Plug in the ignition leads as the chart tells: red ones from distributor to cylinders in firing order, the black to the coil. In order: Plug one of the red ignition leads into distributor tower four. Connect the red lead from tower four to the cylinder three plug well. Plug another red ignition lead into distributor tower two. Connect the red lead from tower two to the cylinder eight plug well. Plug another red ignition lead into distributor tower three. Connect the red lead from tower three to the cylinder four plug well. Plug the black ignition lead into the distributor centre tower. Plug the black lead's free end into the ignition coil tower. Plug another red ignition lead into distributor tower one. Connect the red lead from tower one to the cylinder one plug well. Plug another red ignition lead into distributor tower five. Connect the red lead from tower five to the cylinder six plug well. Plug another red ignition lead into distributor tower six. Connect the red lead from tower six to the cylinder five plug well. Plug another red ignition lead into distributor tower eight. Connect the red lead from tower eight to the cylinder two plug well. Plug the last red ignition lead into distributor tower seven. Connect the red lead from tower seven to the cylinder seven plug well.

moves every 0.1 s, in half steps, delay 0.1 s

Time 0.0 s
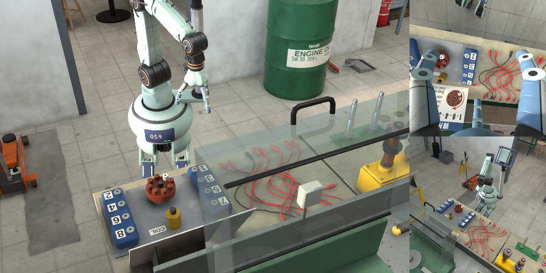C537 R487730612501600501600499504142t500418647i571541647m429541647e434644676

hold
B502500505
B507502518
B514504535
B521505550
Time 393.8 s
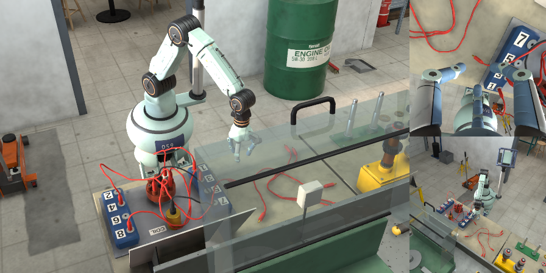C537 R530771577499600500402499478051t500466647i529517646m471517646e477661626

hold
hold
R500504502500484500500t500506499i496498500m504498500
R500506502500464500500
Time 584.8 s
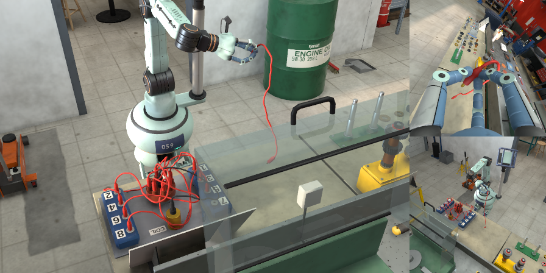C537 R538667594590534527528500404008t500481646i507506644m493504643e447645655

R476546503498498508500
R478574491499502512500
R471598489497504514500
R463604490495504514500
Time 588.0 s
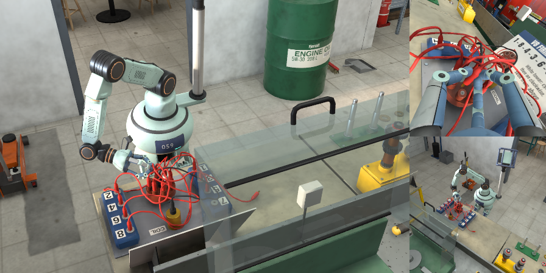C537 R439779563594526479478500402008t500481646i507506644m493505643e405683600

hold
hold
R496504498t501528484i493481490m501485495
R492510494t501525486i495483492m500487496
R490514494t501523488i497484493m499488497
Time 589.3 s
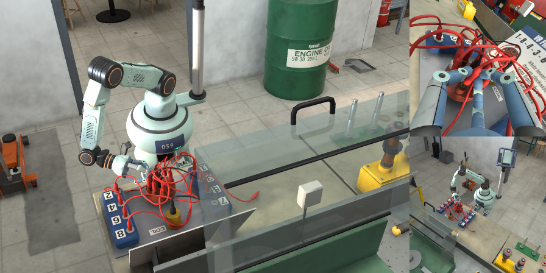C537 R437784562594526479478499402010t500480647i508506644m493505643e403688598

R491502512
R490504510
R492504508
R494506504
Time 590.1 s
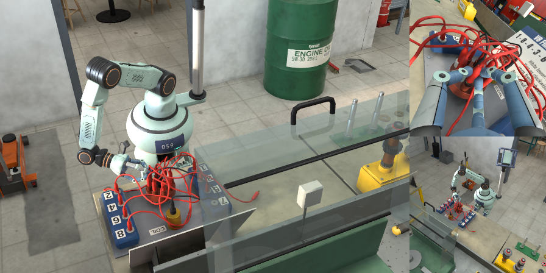C537 R435785564594525479478500402012t500481646i511506645m492507644e400689598

R504506498
R504504498
R504504498
R502504498
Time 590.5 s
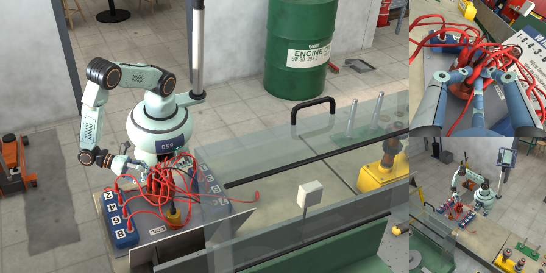C537 R436786564594526479478500402012t500481646i511506645m492506644e401689598

R498504498
hold
hold
Rt501517492
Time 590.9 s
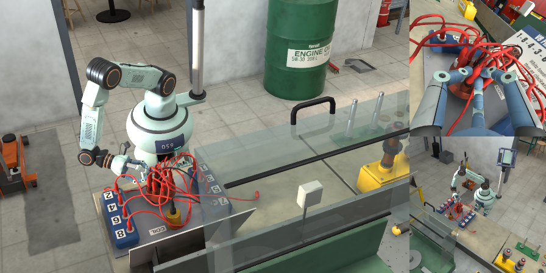C537 R436786564594526479478500402012t500481647i511506645m492506644e401689598

Rt501517492i493489494
Rt501517492
Rt501517492
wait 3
R498506498
R496506498
R496506496
R498506498
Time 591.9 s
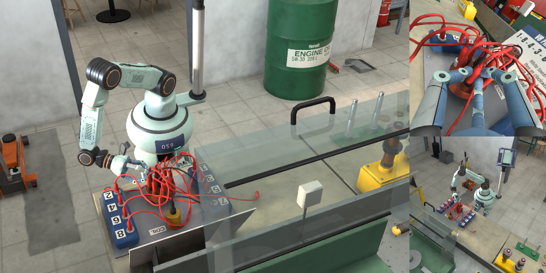C537 R435786563594526479478500402012t500481647i511506645m492506644e401689598

R500506502
hold
R496504502
R494504500
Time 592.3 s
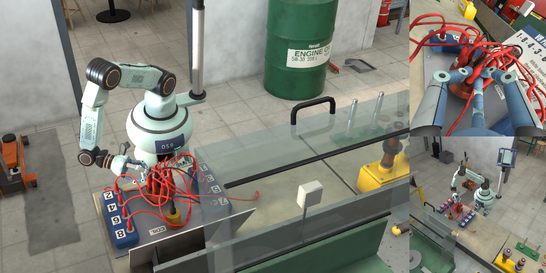C537 R435786564594526479478500402012t500481646i511506645m492506644e400689598

R494506498
R498506498
hold
R500504500
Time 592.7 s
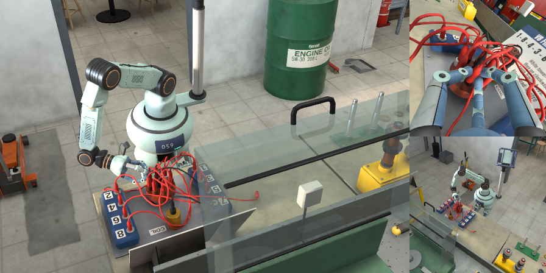C537 R435786564594525479478500402012t500481646i511506645m492506644e400690598

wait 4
Rt501509496i497494497m500497499
Rt500501500i499500500m500501500
Rt500498500i502501500m498501500
R500502498500500504500t500496500i504502500m496502500
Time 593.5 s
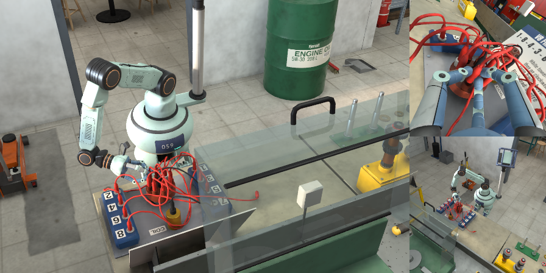C537 R435786564594526479478500402013t500480647i512507645m492507644e400690598

R500502498502500506500t500496499m495502500
R500500500502500510500
R502498500503500516500t500499500i504502500m495502501
R502494502505500522500t500501500i504502501m495502502
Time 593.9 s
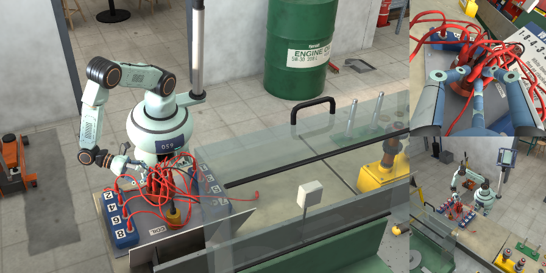C537 R435787563593530479478500402021t500476646i515509645m488509644e401688599

R502494502505500528500i504502501m494502502
R504494502507500532500t500501500
R506494502508500534500m497501501
R504496500508500534500i501501500m498501501
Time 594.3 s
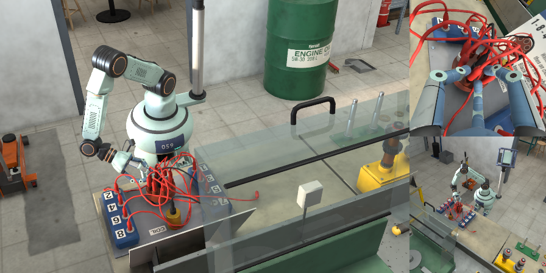C537 R435786564585549481478500402028t500477646i519511646m482511645e408678603

R504496500508500534500
R504496502508500536500
R506496502508500536500
R506498502510500534500
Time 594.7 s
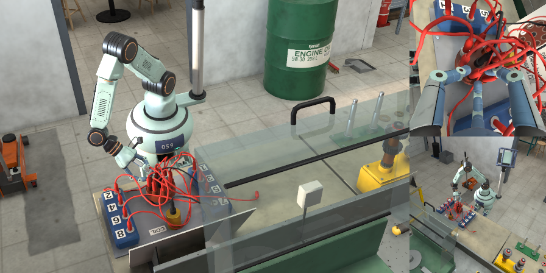C537 R436786564570570484478499402029t500477646i519512646m481511646e419667610

R508498500510500534500i501499501
R508500500508498536500
R510502500508498536500i502499501
R512504499510500536500i502498501
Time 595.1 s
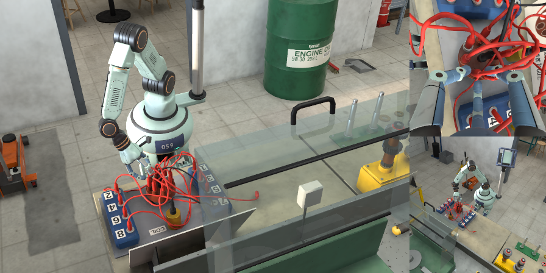C537 R436785565550586488478499403029t500477646i519513646m480512646e429660616

R512506499510500536500i503499501
R510506500510498536500i504500501
R510506500510498534500i505501501
R510506498509500532500i506501501
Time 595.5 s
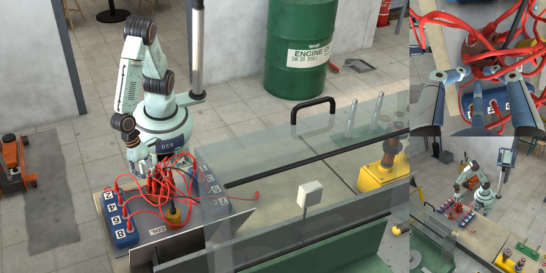C537 R437785565526596493478499403028t500477646i517510646m480512646e437657620

R510506498509500530500
R510508500507498526500i508502502
R508510500507498520500i510502502
R508510500507500514500i512502503
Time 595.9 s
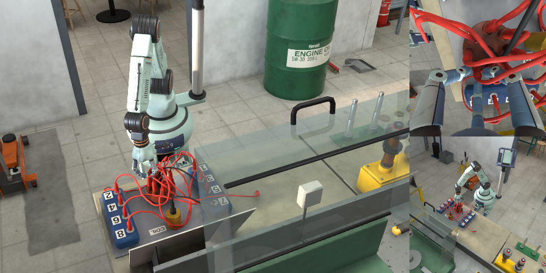C537 R437785565506600497478499403026t500477646i514510645m480512646e442656621

Ri514502503
Ri515502504
R504508500504498504500i517502504
Ri518502504
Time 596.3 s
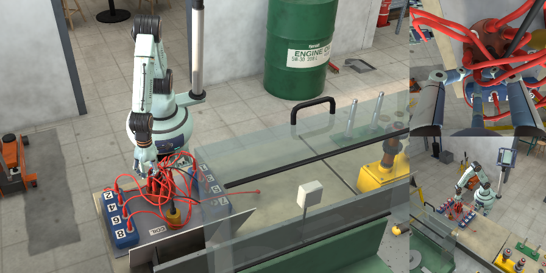C537 R437785565502600498477499403026t500477646i514511645m480512646e443656621

Ri518502503
R506510500i519502503
Ri519502503
Ri519503503
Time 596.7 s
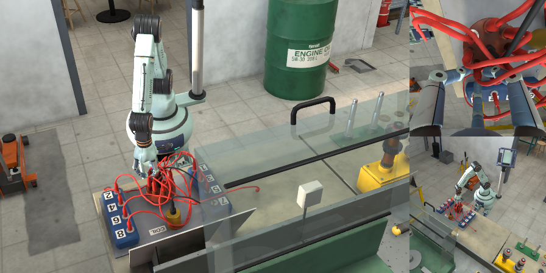C537 R437785565501600498477499403027t500477646i516511646m480512646e443656621

Ri520503503
Ri520503503
Ri521502503
hold
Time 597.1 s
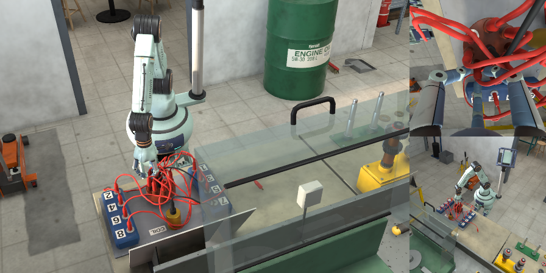C537 R437786565501600498477499403028t500477646i517511646m480512646e443656621

Ri521502503
Ri517502503m500499500
Rt500504500i502498501m504498500
R506508498i499498500
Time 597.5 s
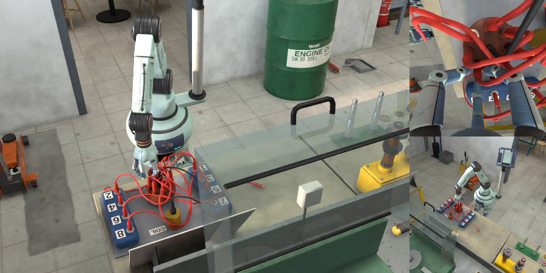C537 R437786565501600498477499403028t500477646i518511646m480511646e443656621

R504508498t500504500i498498501m504498500
Rt500504500i499498501m504498500
Rt500500501i500498502m504497500
Rt500505498i498497499m506497498
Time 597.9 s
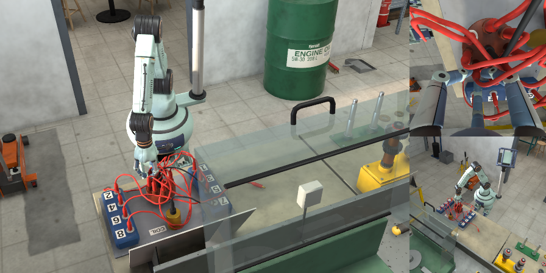C537 R438785564501600498477499403018t500481647i511509645m485509646e444656621

Rt500516492i486489490m518489489
Rt500526486i475484480m527484479
Rt500525486i475483480m525486480
Ri477484481m523486482
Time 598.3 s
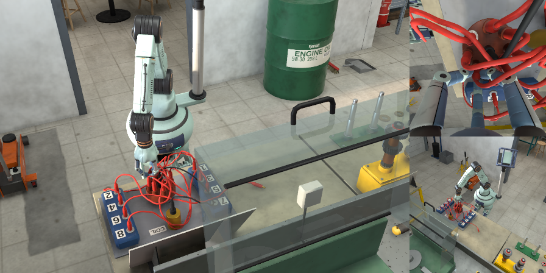C537 R438786565501600499477499403009t500483646i508507644m492505644e444656620

Rt500523487i478484482m521487483
Ri479485483m520487484
Rt500522488i480485484m520487485
Rt500521488m519488485
Rt500521489i481486485m519488486
hold
R500504502498500500500
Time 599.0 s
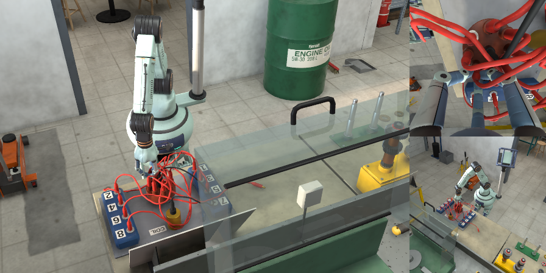C537 R438786565500600499478499403008t500483646i507507644m492506644e444656620

R500502504494500498500
R500506504
R500512502
R500518500t500520489i482486486m518488486
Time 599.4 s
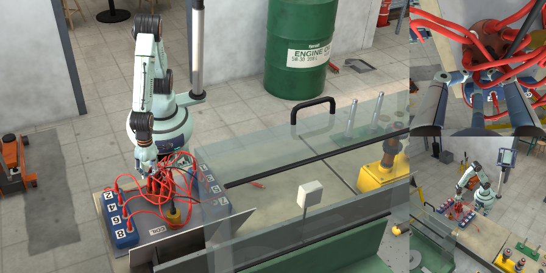C537 R438786565502600495477496403008t500484646i507508644m492506644e444655622

R500524500m518488487
R500530502
R500536502t500521489i481485485m519487486
R500540500t500522488i479484483m521486484
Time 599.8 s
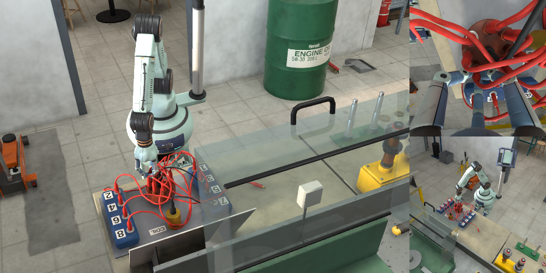C537 R438786565502600495478495403008t500484645i507508643m493506643e444656621

R500544500t500524486i477483481m522485482
Rt500525486i476482480m524484481
Rt500526484i475481478m525483479
Rt500528483i472479475m528481476
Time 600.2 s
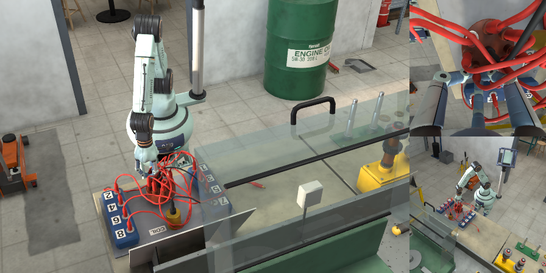C537 R438787565502600495478495403008t500485645i506508643m493507642e443656621

Rt500529481i472479473m529481474
Ri471478472
Rt500530481
Rm530480473
hold
R500536500504500502500i471479472m529480473
R500522500508500504500t500521488i480484483m521485484
R500510500510500504500t500505498i498495498m503496498
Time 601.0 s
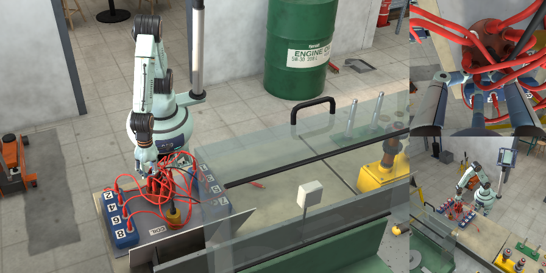C537 R438787565501600495478495403007t500485644i506509642m493507642e444656621

R500508500508500502500t500495502i510502504m490503504
R500508500t500494502i512503504m488504504
Ri514503504m487505504
R502506500t500497501i515503504m494503502
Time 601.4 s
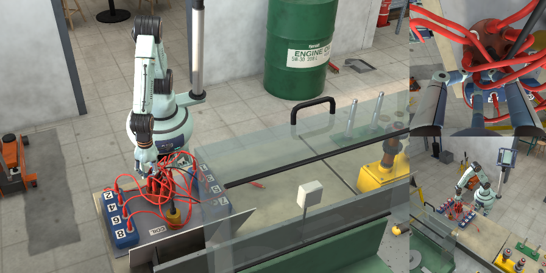C537 R438786565501600498478499402016t500481646i509509644m487508645e444656620

Rt500499500i515503504m499501501
R504506500504502502500i516503504
R502504500504504502500t500501500i516503504
R502500500502508502500i516503504
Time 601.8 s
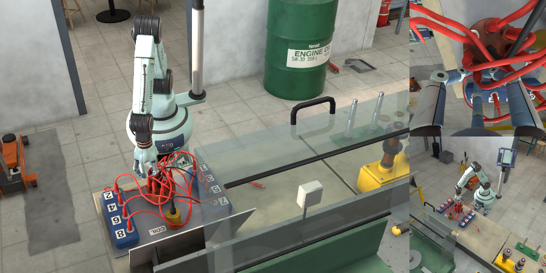C537 R437786565501600499477499403024t500478647i513510645m481511647e443656620

R504498498502512502500i516503503
R502496498502514502500
R502496498502512502500i514503502
R502498498502508502500i513504502
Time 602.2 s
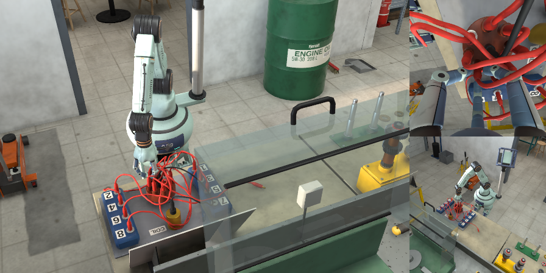C537 R437785565501600499468499405026t500479647i519509647m481511647e443656621

R504500496502504502500i511504502
R504500496
Ri509505502
hold
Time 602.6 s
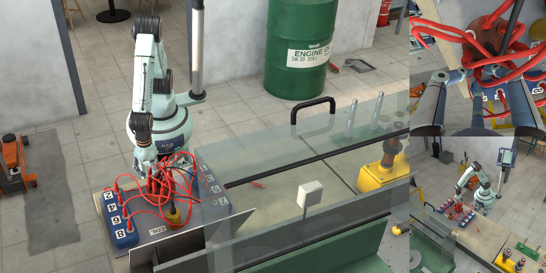C537 R437785565500600499464500407027t500479647i521509647m481511647e444656621

Ri508506502
Ri508506501
hold
Ri508505501
Rt500506500i500501501m505497500
R502502496i497499501
R502502494t500506500i496499501m505497500
Rt500501499i496499500m504498499
